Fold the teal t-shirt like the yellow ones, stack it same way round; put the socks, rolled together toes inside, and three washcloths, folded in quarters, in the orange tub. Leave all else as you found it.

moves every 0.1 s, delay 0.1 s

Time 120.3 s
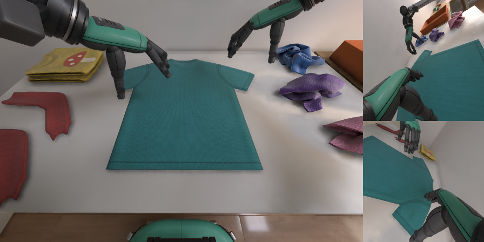C554 R553548352500600500405500531096t515488623i521606624m504606625r487607622l472604602e608518272 L478545317507599508417510446096t515512623i521394624m504394625r487393622l472396602e384526263 E500532

hold
L504500498500501500500
L514501496500503500500
L526502493499507500500
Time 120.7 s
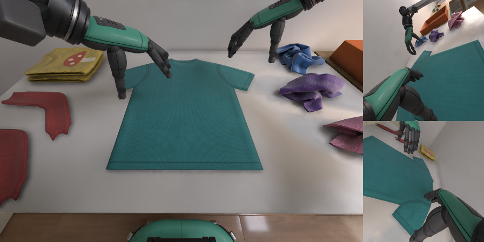C554 R553548352500600500405500531096t515488623i521606624m504606625r487607622l472604602e608518272 L480545316507599508416510447096t515512623i521394624m504394625r487393622l472396602e385527263 E500532

L537502489498510500500
L546502484498512501500e527498530
L552503479499514501500e533496532
L556504472499515501500e538497532
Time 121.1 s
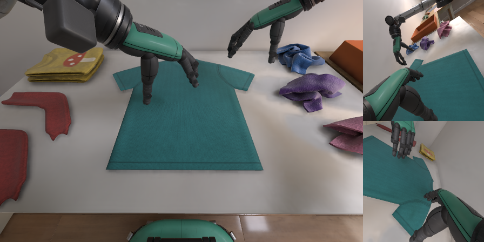C554 R553548352500600500405500531096t515488623i521606624m504606625r487607622l472604602e608518272 L497546311507600504409508460096t515512623i521394624m504394625r487393622l472396602e393527273 E500532

L557506467498516502500e543498531
L555505463499516502500e546496528
L550506460499516502500e545497523
L543507461499514502500e542498518
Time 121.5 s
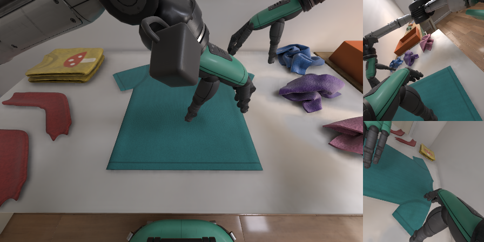C554 R553548352500600500405500531096t515488623i521606624m504606625r487607622l472604602e608518272 L518548298504600501402505480096t515512623i521394624m504394625r487393622l472396602e412525287 E500532

L535506466500512502500e537496512
L526505472500509502500
L516503480500506501500
L508502489500503500500
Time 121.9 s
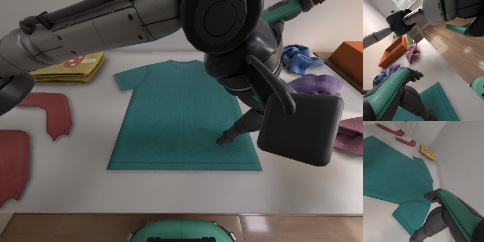C554 R553548352500600500405500531096t515488623i521606624m504606625r487607622l472604602e607518272 L534552283500600500400500499096t515512623i521394624m504394625r487393622l472396602e428524293 E500532

hold
L500500499
hold
hold
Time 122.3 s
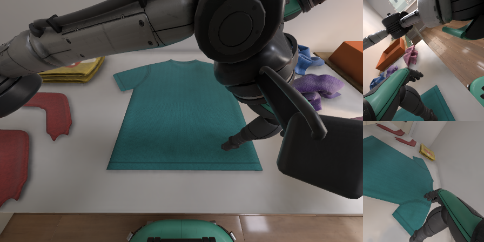C554 R553549352500600500405500531096t515488623i521606624m504606625r487607622l472604602e608518272 L536552281500600500400500501096t515512623i521394624m504394625r487393622l472396602e431524293 E500532

R500501500t500504501i500496501m500496500r500496500l500497502 L500500500t500496501i500504501m500504500r500505500l500503502
R500503500t500510501i500490501m500490500r500490500l500493504 L500502500t500490501i500510501m500510500r500510500l500507504
R500504500t500511501i500488501m500488500r500488500l500491504 L500503500t500489501i500512501m500512500r500512500l500509505
R500504500t500513500i500488500m500488500r500488500l501491504 L499503500t500487500i500512500m500512500r500512500l501509504
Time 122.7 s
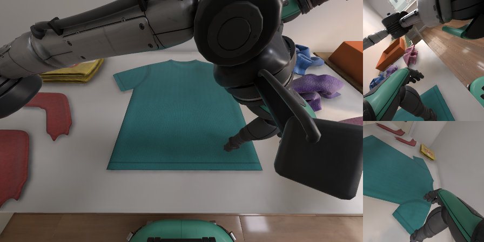C554 R553549352500600500405500531089t515495624i521598626m504600625r488600622l472600605e608518272 L536553281500600500400500501089t515505624i521402626m504400625r488400622l472400605e430524293 E500532

R500504499t500512500i500489500m500488500r500488500l501492503 L499503500t500488500i500511500m500512500r500512500l501510504
R500505499t500512500i500489500m500488500r500488500l500491502 L500503499t500488500i500511500m500512500r500512500l500509502
R501506500t500513500i500489500m500488500r500488500l500491502 L500504499t500487500i500512500m500512500r500512500l500511501
R501506500t500504500i500499500m500499500r500495500l500493501 L500504499t500488500i500512500m500512500r500512500l500512500
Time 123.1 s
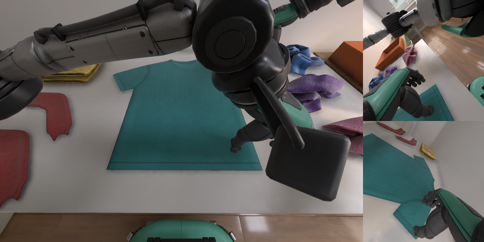C554 R553552352500600500405500531060t515509624i521584626m504585625r488585622l473588609e608519272 L536554281500600500400500501060t515491624i521416626m504415625r488415622l473413609e430525293 E500532

R500506500t501514499i500494500m500497500r500496500l500494500 L500504500t500497500i500501500m500501500r500505500l500506500
R500506500t500501500m500496500r500497500 L500505500t501486498i500506499m500504499r500505500l500505500
R500506500t500502500m500495500r500496500l500496500 L500505500t500499500i500503500m500504500l500503500
R500506500t500501500m500499500 L500505499t500498500m500505500
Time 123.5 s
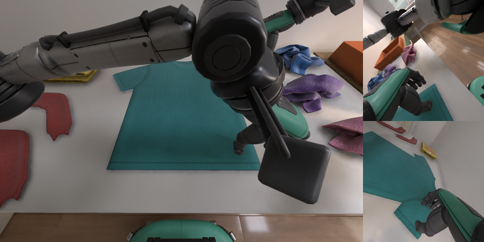C554 R553554352500600500405500532045t516518624i521577626m504579625r488579622l472580609e608520272 L536557281500600500400500501040t516479624i521424625m504422625r488424622l473422609e430526293 E500532

R500507499t501515498i500493499m500497499r500499500 L500504499t500498500i500502500m500501500
R501507499t499500500i500500499m500498500 L500504499t501484497i500508498m500503499
R501506500i500501500 L500504499t500501500i501500500m500501500
R500505500 L500504499t499505501i500498501
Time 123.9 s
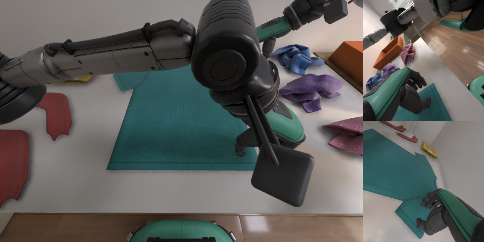C554 R553557352500600500405500531036t516524624i521574625m504576625r488577622l473579609e609521272 L536559281500600500400500501027t516471623i521431624m504427625r488426622l472424609e430527293 E500532

R500505500t500496500 L500504500i500496501
R500505500 L500504500
R500505500 L500504499
R500505499 L500503499
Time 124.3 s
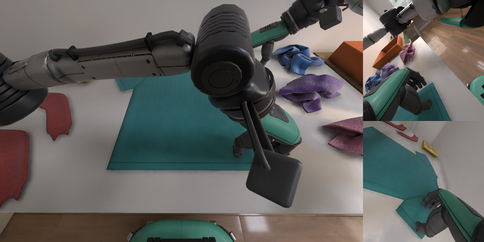C554 R553560352500600500405500531044t515517624i521576625m504576625r488577622l473579609e609522271 L536560281500600500400500501037t515479625i521427625m504427625r488426622l472424609e430528293 E500532

R500504499 L500503499
R500503500 L500502500
L500501500
hold
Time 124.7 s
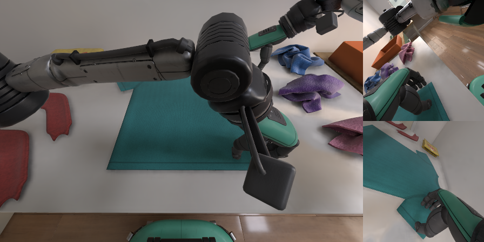C554 R553562352500600500405500531044t515517624i521576625m504576625r488577622l473579609e609523271 L536562281500600500400500501037t515479625i521427625m504427625r488426622l472424609e429529293 E500532

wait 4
R500501500 L500501500
R500502500 L500502499
R500503500 L499503499
R500503499 L499503500
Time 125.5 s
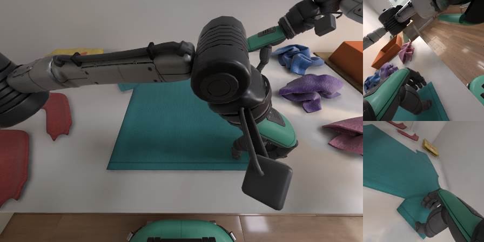C554 R553562352500600500405500532044t515517624i521576625m504576625r488577622l473579609e609524271 L536562281500600500400500501037t515479625i521427625m504427625r488426622l472424609e429529293 E500532

R500503499 L500503500
R500503499 L500503500
R500504500 L500503500
R500504500 L500503500
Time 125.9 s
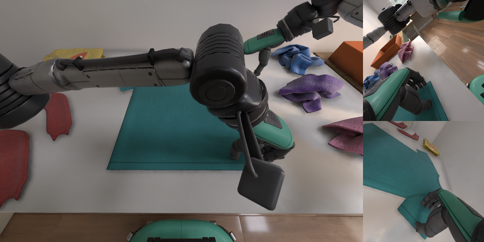C554 R553564352500600500405500531044t515517624i521576625m504576625r488577622l473579609e609524271 L536564281500600500400500501037t515479625i521427625m504427625r488426622l472424609e429530293 E500532

R500503500 L500503499
R500502500 L500503499
R500503500 L500503500
R500503500 L500503500
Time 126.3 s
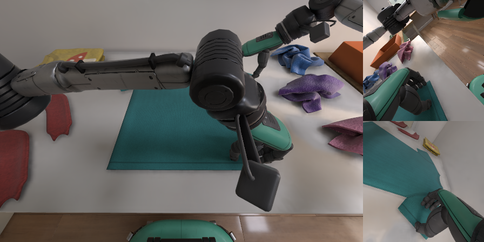C554 R553565352500600500405500532044t515517624i521576625m504576625r488577622l473579609e609525271 L536565281500600500400500501037t514479624i521427625m504427625r488426622l472424609e429531293 E500532

R500504500 Lt501500500
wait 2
Ri500501500m500501500
Lt502501500
hold
Rt500501501 L500503500
Rm500501501
R500504500t500503500i500498500m500498500r500497500l500499500 Lt501498500i500503500m500502500r500503500l500503500
R499504500t500506500i500495500m500496500r500495500l500496500 L499503500t501496500i500505500m500505500r500505500l500505500
R498504501m500495500r500495500 L498503500r500505500l500505500
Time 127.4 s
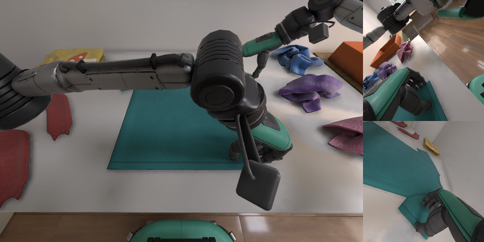C554 R553565352500600500405500532044t515517625i521576625m504576625r488576622l473578609e609525272 L536565281500600500400500501037t514480624i521428625m504427625r488426622l472425609e429531293 E500532

R498504501i500495500m500496500r500495500l500496500 L497503500i500505500m500505500r500505500l500505500
R498504501t500506500i500495500m500496500r500495500l500496500 L497503501t501497500i500505500m500505500r500505500l500505500
R497504501m500496500r500495500l500496500 L497502501t501497501i500505500m500505500r500505500l500505500
R497504501t500506499i500495500m500496500r500495500l500496500 L497503500i500505500m500505500r500505500l500505500
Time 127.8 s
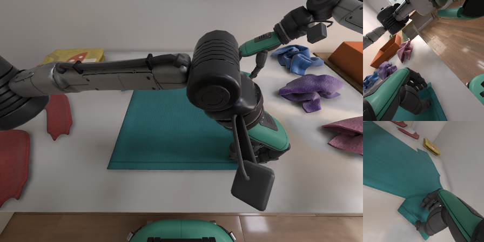C554 R552565352500600500405500532035t515520625i521570625m504571625r488570622l472573609e609525272 L535565281500600500400500501027t514476624i521434625m504433625r488433622l472431609e428531293 E500532

R497503501t501507499i500495500m500496500r500495500l500495500 L497503500t501497501i500505500m500505500r500505500l500505500
R497504502i500495500m500496500r500495500l500495500 L497503500t501496500i500505500m500505500r500505500l500505500
R497503502i500495500m500496500r500495500l500495500 L496503500t501496500i500505500m500505500r500505500l500505500
R498503501t500504500i500495500m500496500r500495500l500494500 L496503500t500496500i500506500m500505500r500505500l500505500
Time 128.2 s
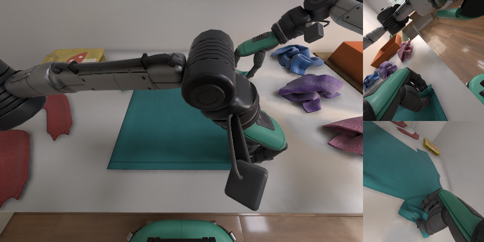C554 R551565353500600500405500531024t515526624i521564625m504565625r488564622l472568610e608525273 L534565281500600500400500500016t515471624i521440626m504439625r488439622l472438609e427531293 E500532

R498504501i500495500m500496500r500495500l500494500 L497503500t501496500i500506500m500505500r500505500l500505500
R498504501t500504500i500495500m500496500r500495500l500494500 L497503500t501497501i500506500m500505500r500505500l500505500
R498504501t500504500i500495500m500496500r500494500l500494500 Lt501496500i500506499m500505500r500505500l500506500
R498504501t500505500i500494500m500496501r500494500l500494500 Lt501496501i500507499m500505500r500506500l501506500
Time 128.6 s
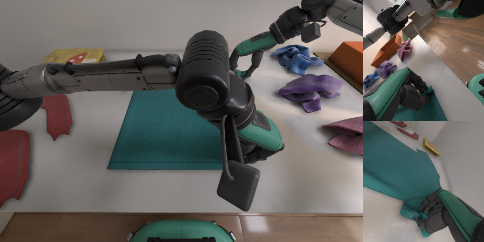C554 R550565353500600500405500531017t515528624i521560625m504561625r488558622l472561610e608525273 L532565281500600500400500501007t514467624i521445626m504444625r488444622l472443609e426531292 E500532

Rt500505500i500494500m500496501r500494500l500494500 Lt501495500i500506498m500505500r500506500l501506500
Rt500505500i500494499m500496500r500494500l501494500 Lt501494500m500506500
R500504500t500506500i500493499m500495500r500495500l501494500 Lt501491497i499505498m500503498
Rt500506500i500494499m500495500 L500503501t503477491i498512495m500506496
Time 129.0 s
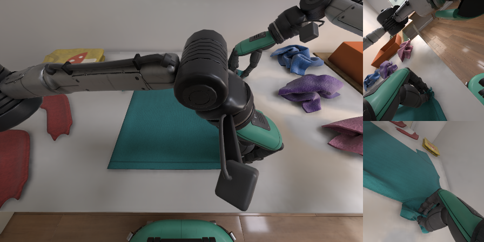C554 R549565354500600500405500532008t515532625i521554626m504556626r488551622l472554610e607525274 L532565281500600500400500500000t514464625i522450626m504449626r487451622l473450610e426531292 E500532

Rt500507500i500495499m500495500 Lt505465483i497519491m501510494
Rt500503499m500495500 Lt506463481i497521490m501511494
Rt500510497i499495498m500498499 L500503500
Rt502524491i498488495m500495497
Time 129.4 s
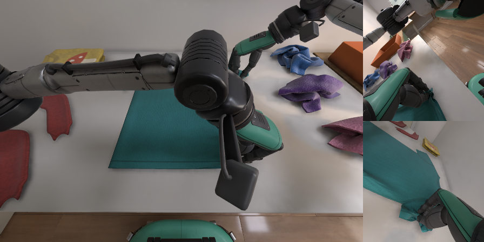C554 R549565353500600500405500532002t515534626i521550626m504551626r488547622l473549610e607525274 L532565281500600500400500501000t514462624i522450625m504450625r488452622l473451609e425531292 E500532

Rt504536484i498482491m501492495 L500503501m503510495
Rt505539481i498479490m501491495
hold
Lt506465482
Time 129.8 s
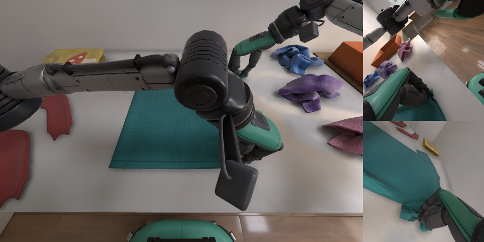C554 R549565353500600500405500532000t515536625i520550626m505550625r488547622l473549610e607525274 L532565281500600500400500501000t514461624i522451625m505450626r488452622l473451609e425531292 E500532

hold
hold
R499499500499500499500 L499502500
R497495500499499498500 L499500500500501499500
R495491501500499498500 L498499500500501498500
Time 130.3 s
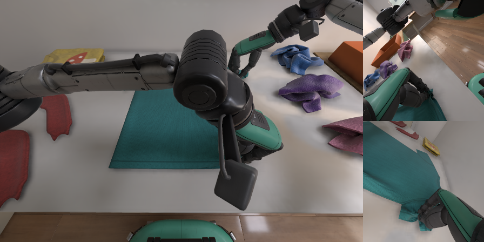C554 R549565353501600500405501531000t515538625i521550626m505550625r488547622l473549610e607525274 L532565281500600500400500501000t514461624i522450625m506450626r488452622l473451609e425531292 E500532

R494487501500499498500 L497497500499500498500
R493485500500498497500 L497495499499500497500
R491485500500498497500 L497494499500500497500
R490486500500498497500 L497495500500500497500
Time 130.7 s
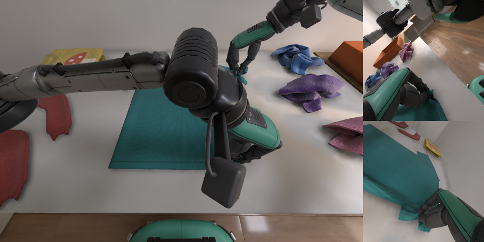C554 R546559353505600500404505529000t515538625i521550626m505550625r488547622l473549610e605522276 L531563281504600500400504501000t514461624i522451625m506450626r488452622l473451609e423532291 E500532

R490487500500498497500 L497495500500500497500
R489487500499498496500 L496495500500500496500
R487488499499497495500 L495495500500500495500
R486489499500497495500 L494496500500500495500
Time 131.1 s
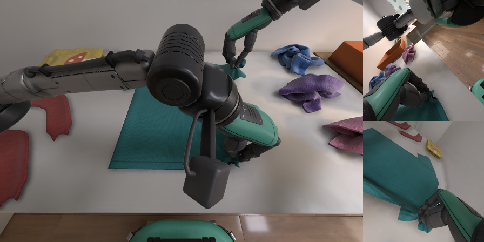C554 R542554353510600499404510526000t515538624i521550626m505550625r488547622l473549610e601519279 L530561281510600500400510501000t514461624i522451625m506450626r488452622l473451609e420533290 E500532

R485490500500497495500 L494496500500500496500
R484491500499497495500 L495496500499500496500
R484491500499497495500 L495496500499500495500
R483492500500497496500e485490507 L494497500500500495500
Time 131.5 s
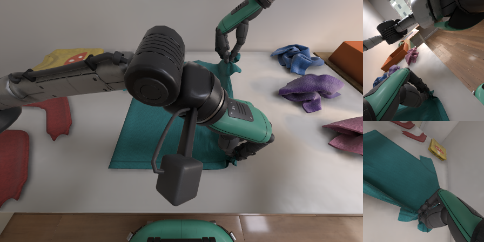C554 R536550354517598499404517521000t515538624i521550626m505550625r488547622l473549610e594516283 L528559281516599499401516501000t514461624i522451625m506450626r488453622l473451609e415535288 E500532

R483493499500497496500 L494497499500500496500
R485495499500497496500 L494497499500500496500
R486496500499497497500 L495497500500500497500
R487497500499498497500 L495498500500500497500
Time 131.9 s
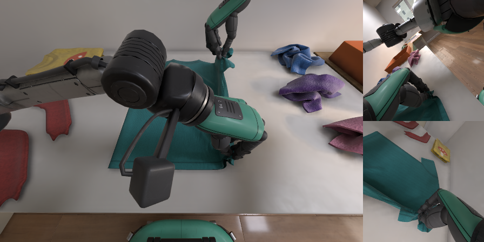C554 R529547353523597499404523517000t515538624i521550626m505550625r488547622l473549610e588512285 L525558281523597499403523501000t514461624i522451625m506450626r488453622l473451609e410537285 E500532

R488497500500499497500 L496499500
L498500500500500499500
R498499499
hold
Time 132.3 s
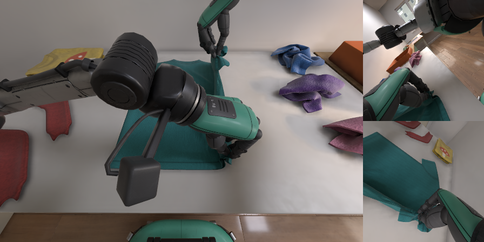C554 R525546353526596499405526515000t515538624i521550626m505550625r488547622l473549610e583511287 L524558281525597499403525501000t514461624i522451625m506450626r488453622l473451609e408538283 E500532

hold
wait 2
L500499499
Le496488500
Le494477500
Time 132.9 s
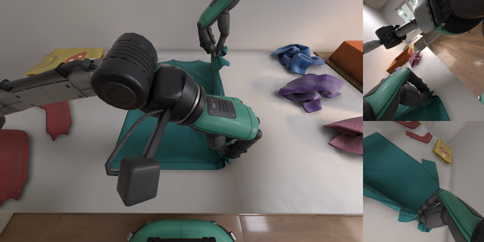C554 R525546353526597499405526515000t515538624i521550626m505550625r488547622l473549610e583511287 L524558281525597499403525501000t514461624i522451625m506450626r488453622l473451609e407538283 E500532

Le494474499
Le496475499
R500500500 L500500500e497480499
Le498490499
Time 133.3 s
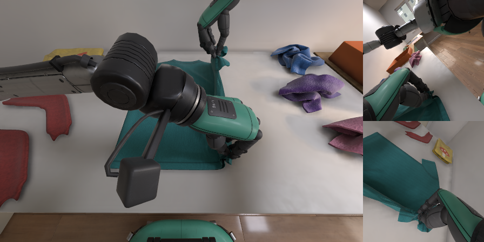C554 R525546353526597499405526515000t515538624i521550626m505550625r488547622l473549610e583511287 L524557281525597500403525501000t514461624i522451625m506450626r488453622l473451609e405528283 E500532

hold
hold
hold
hold
